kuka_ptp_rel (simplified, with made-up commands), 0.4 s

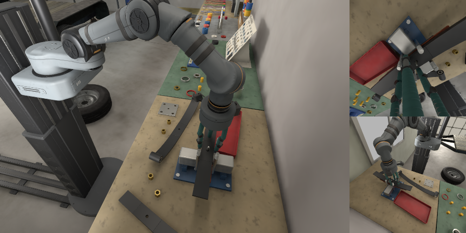R joints 0 15 59 66 -10 67 -37, 672 -82 138, -1 13 -99, -1 -99 -13, 54. Torso joints 886. Base. Camera 633 -539 669, -14 72 -68, 98 21 2

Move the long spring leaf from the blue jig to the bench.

PTP_REL {A1 0.03, A2 0.06, A3 -1.88, A4 0.95, A5 -0.38, A6 1.00, A7 -0.28}
GRIP(47.7)
